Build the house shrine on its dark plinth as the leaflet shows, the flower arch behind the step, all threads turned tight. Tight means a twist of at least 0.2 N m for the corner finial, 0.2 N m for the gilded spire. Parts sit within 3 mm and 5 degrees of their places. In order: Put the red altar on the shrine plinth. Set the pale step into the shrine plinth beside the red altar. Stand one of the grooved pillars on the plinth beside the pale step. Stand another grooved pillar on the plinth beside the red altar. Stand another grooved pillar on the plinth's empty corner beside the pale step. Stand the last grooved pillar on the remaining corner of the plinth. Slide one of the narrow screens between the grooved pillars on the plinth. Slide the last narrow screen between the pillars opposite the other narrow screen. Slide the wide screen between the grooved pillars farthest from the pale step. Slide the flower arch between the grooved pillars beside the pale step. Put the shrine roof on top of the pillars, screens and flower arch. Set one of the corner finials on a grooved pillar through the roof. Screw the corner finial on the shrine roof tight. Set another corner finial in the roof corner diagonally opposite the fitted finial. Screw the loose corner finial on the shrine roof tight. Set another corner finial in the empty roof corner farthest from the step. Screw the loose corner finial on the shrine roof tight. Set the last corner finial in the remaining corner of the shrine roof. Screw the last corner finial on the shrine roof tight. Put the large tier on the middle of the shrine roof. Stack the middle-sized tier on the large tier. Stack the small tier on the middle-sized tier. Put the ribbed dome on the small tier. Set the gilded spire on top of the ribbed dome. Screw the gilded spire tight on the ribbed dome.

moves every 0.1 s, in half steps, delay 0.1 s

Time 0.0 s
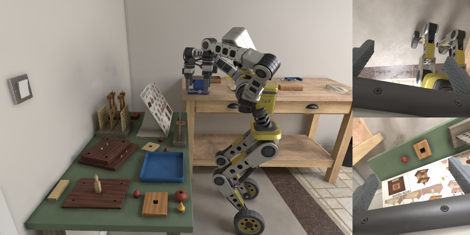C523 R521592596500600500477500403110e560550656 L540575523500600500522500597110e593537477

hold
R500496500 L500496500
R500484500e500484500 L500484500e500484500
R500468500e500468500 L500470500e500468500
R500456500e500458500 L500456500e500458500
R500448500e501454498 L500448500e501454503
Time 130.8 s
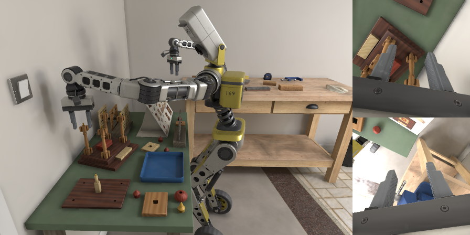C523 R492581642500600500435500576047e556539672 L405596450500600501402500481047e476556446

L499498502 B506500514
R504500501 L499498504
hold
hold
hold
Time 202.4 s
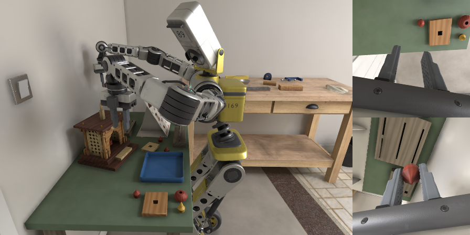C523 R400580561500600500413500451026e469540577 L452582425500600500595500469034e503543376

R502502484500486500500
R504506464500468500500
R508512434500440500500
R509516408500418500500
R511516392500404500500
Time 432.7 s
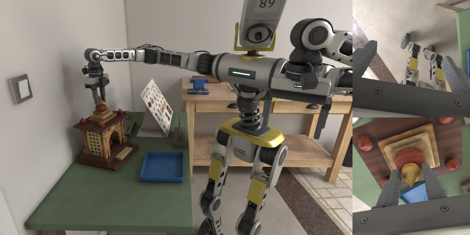C523 R410584497501600500528499596034e467534541 L570557368500600500416500554102e637527366

R500500500498380500500
R500500500500380500500
R500500500500378500500
R500500500500378500500e498496498
R500500500500380500500
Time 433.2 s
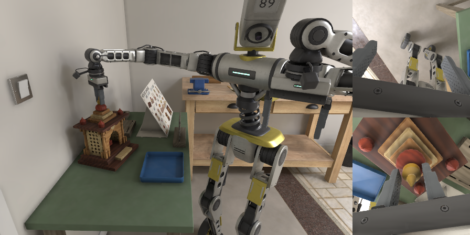C523 R410584497500600500426500567034e467535541 L570557368500600500416500554102e637527366

R500500500500380500500
R500502500500380500500
R500500500500380498500
R500498500500380498500
R500500500500380500500e500496500
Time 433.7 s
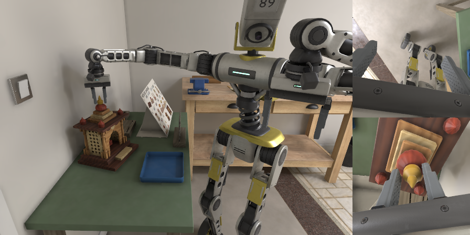C523 R410584497500600500407500464034e467535541 L569557368500600500416500554102e637527366

R500500500500380500500
R500500500500380500500
R500500500500378500500
R500500500500394500466
R500500500500478500500
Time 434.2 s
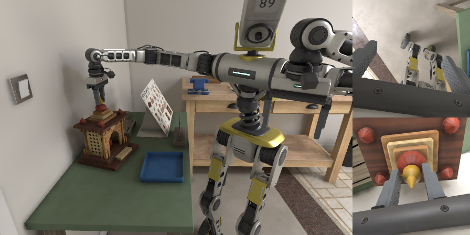C523 R410584497499600500502500400034e467535542 L569557368500600500416500554102e637527366

R500502500500568500500
R500500500500612500500e497494496
R500500500500620500500
R500500500500622500500
R500500500500622500500
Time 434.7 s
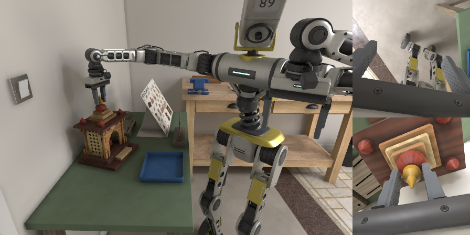C523 R410584497499600500438500422026e467535541 L569557368500600500416500554102e637527366

R500500502500620500500
R500500502500620500500
R502500502500620500500e500494500
R502500502500620500500
R502500502502620500500
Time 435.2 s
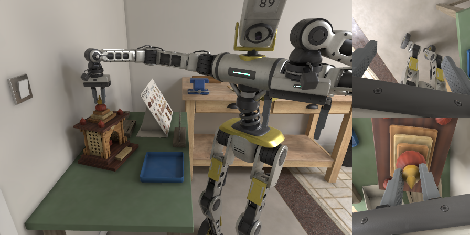C523 R410584497500600500401500511025e467535541 L569557368500600500416500554102e637527366

R502500502502622500500
R502500502500622500500
R504500501500620500500
R504500501502620500500e502492502
R504500501502620500500
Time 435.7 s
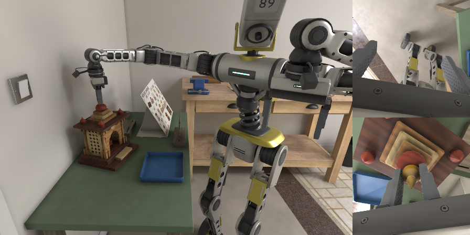C523 R410584497500600500477500597025e467534541 L569557368500600500416500554102e637527366

R504502501500620500500
R502502502500620500500
R502502500500622498500
R502502500500622498500
R502502500502620498500
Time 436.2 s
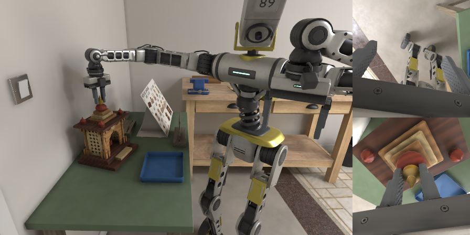C523 R410584497500600499577500563025e467534541 L570557368500600500416500554102e637527366

R502502500502620500500
R502502498500620500500e500494500
R502502498500612500500
R500500498500572500500
hold
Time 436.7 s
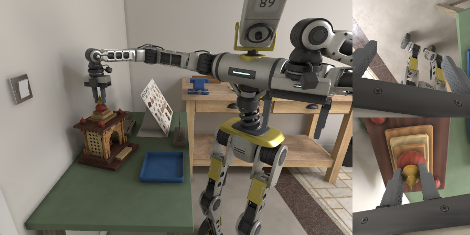C523 R410584497500600500594500465025e467534541 L570557368500600500416500554102e637527366

hold
hold
R500500498500450500510
R500500498500400498509
R500500500500382498500
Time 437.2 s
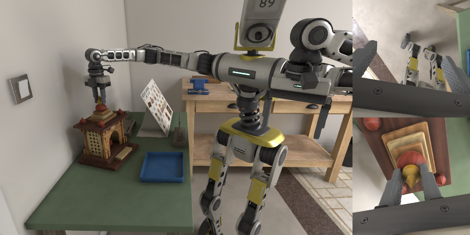C523 R410584497500600500596500473035e467534541 L570557368500600500416500554102e637527366

R500500502500380500500
R500502502500380500500
R500502500500380500500e502496502
R500500498500380500500
R500498500500378500500
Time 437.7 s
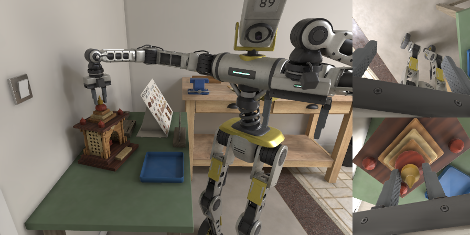C523 R410584497500600500559500581034e467534541 L569557368500600500416500554102e637527366

R500500502500378498500
R500500500500380498500
R500500500500380500500
R500500500498380500500
R500500500498380500500e500494502
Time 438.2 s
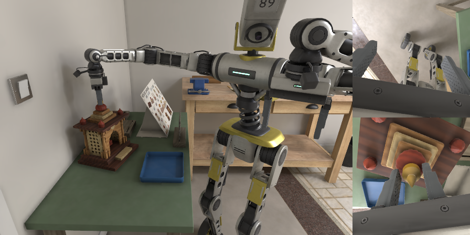C523 R410584497500600501452499588034e467535541 L569557368500600500416500554102e637527366

R500500500500380500500
R500498500500380500500
R500500500500380500500
R500502500500380500500
R500502500500380498500
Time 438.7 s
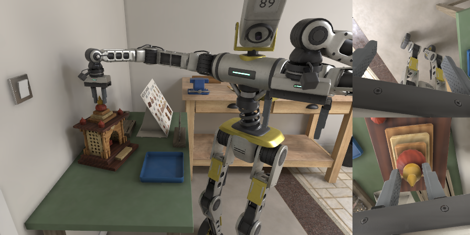C523 R410584497499600500400499496034e467535541 L570557368500600500416500554102e637527366

R500500500500378498500
R500498500500378500500
R500500500500380500500e502492502
R500500500500380500500
R500500500500380500500
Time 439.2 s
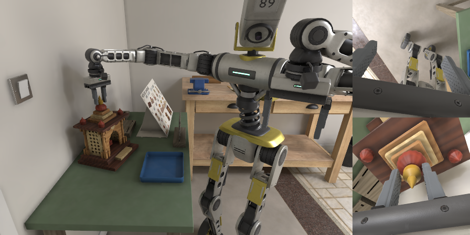C523 R410584497500600500460500409034e467534541 L569557368500600500416500554102e637527366

R500500500500396500466
R500500500500478500500
R500500500500568500500
R500500500500612500500
R500500500500620500500
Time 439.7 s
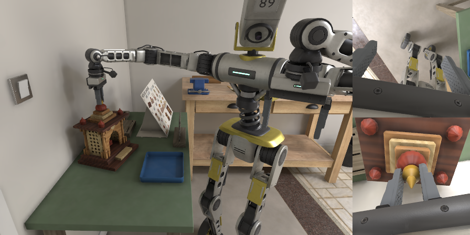C523 R410584497500600500488500401025e467535542 L569557368500600500416500554102e637527366

R500500500500622500500
R500500502500622500500e500496500
R500500502500620500500
R500500502500620500500
R502500502502620500500
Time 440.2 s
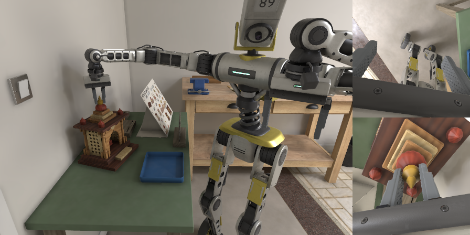C523 R410584497500600500406500467025e467535541 L569557368500600500416500554102e637527366

R502500502502622500500
R503500504502622500500e500492498
R503500504500620500500
R505500503502620500500
R504500501502620500500
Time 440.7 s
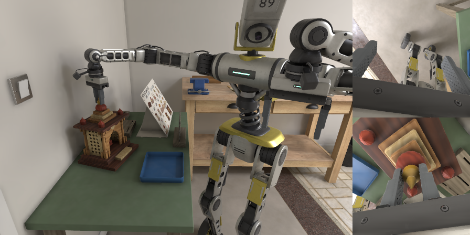C523 R410584497500600500437500578025e467534541 L569557368500600500416500554102e637527366

R504500501502620500500
R504500501500620500500
R504500501500622500500
R504500501500622498500
R504500499500620498500e497494496
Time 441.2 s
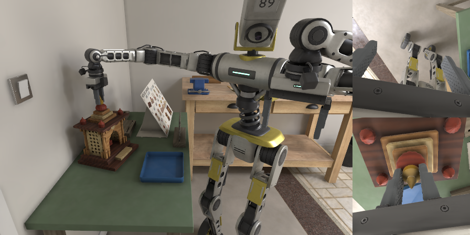C523 R410584497500600500542500591025e467535541 L569557368500600500416500554102e637527366

R504500499500620498500
R502500500502620498500
R502500498502620498500
R502500498500620500500
R502500498500612500500
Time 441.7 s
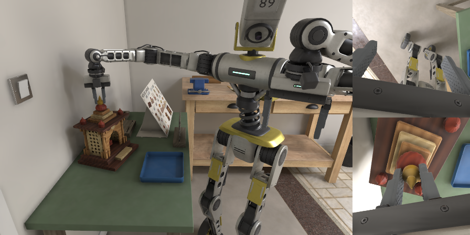C523 R410584497500600500599500513025e467534541 L570557368500600500416500554102e637527366

R500500498500572500500
R500500498500528500500
hold
hold
R500500498500500500510
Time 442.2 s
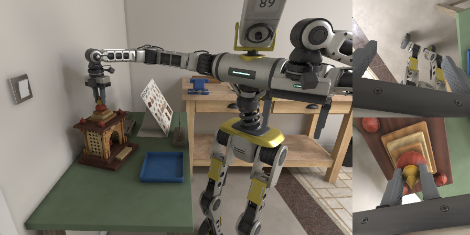C523 R410584497500600500592500460025e467535541 L569557368500600500416500554102e637527366

R500500498500500500509
hold
hold
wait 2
R500500500500492500500
R500500500500452500500e500490498
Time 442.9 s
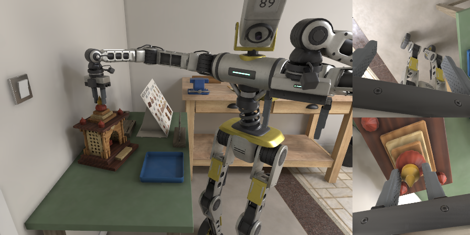C523 R410584497500600500592500461034e467535541 L570557368500600500416500554102e637527366

R500500500500406500500
R500498500500384500500
R500500502500380500500
R500502502500380500500
R500500500500388500466
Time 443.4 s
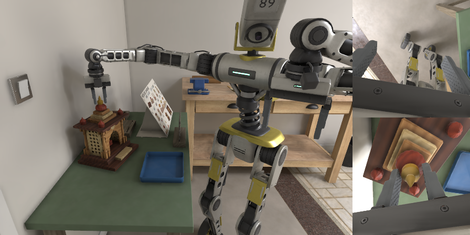C523 R410584497500600500588500548034e467534541 L570557368500600500416500554102e637527366

R500500500500430500500
R500500500500474500500
hold
hold
hold
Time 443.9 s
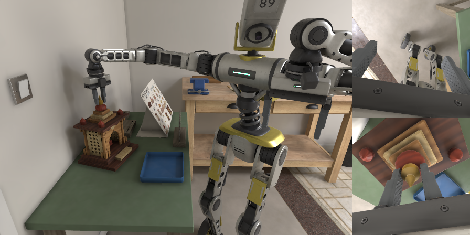C523 R410584497500600500560500580026e467535541 L569557368500600500416500554102e637527366

R500500500500508500500
R500500500500550500500
R500500500500596500500
R500500502500618500500e498494498
R500500502500620500500
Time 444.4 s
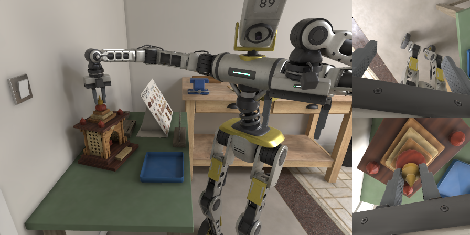C523 R410584497500600500589500545026e467535541 L569557368500600500416500554102e637527366

R502500502500622500500
R502500502500616498500
R502500502502574498500
R502500502502528500500
hold
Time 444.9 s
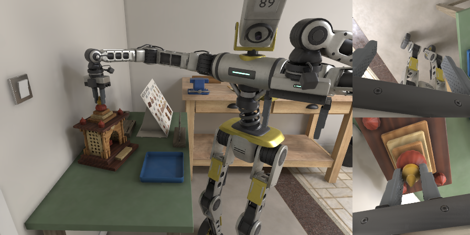C523 R410584497500600500592500462026e467534541 L569557368500600500416500554102e637527366

hold
R502500500500502500516
hold
hold
hold
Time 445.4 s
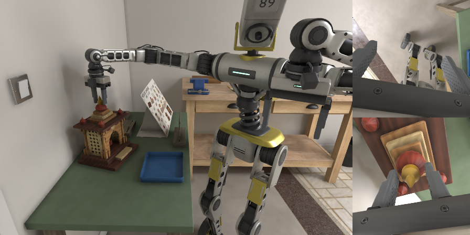C523 R410584497500600500592500460042e467534541 L570557368500600500416500554102e637527366

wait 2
R500486500
R500468500
R500440500
R509418505
R536418521
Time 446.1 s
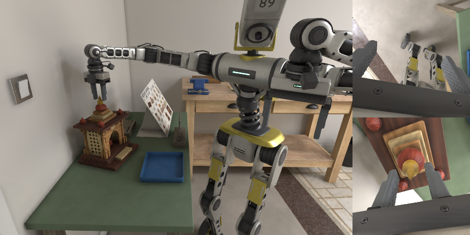C523 R410575497500600500592500460042e467531541 L569557368500600500416500554102e637527366

R563432538
R577452548
R576466546
R558480533
R536488521
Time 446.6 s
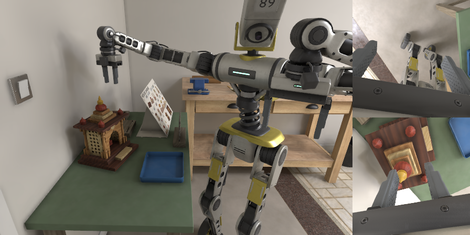C523 R427560507499600500592501460042e475533556 L570557368500600500416500554102e637527366

R518496509
R507498503500500498500
hold
hold
hold
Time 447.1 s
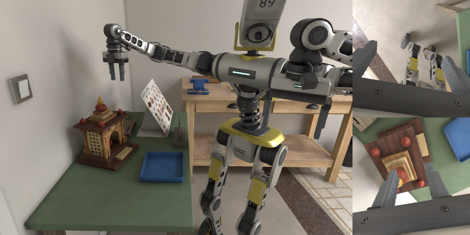C523 R431559509500600500592500460042e476534557 L570557368500600500416500554102e637527366

hold
hold
hold
hold
hold
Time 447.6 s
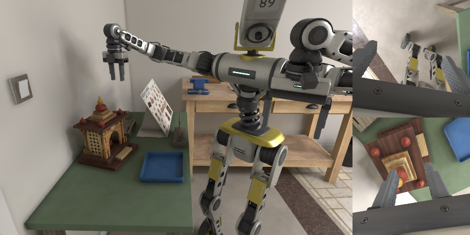C523 R431559509500600500592500460042e475534557 L570557368500600500416500554102e637527366

hold
hold
hold
hold
hold
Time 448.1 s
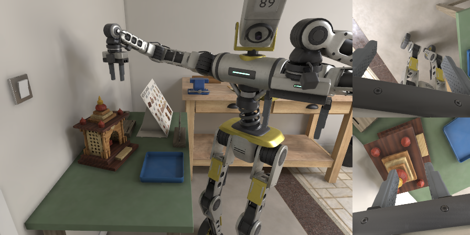C523 R431559509500600500592500460042e475534557 L570557368500600500416500554102e637527366

done
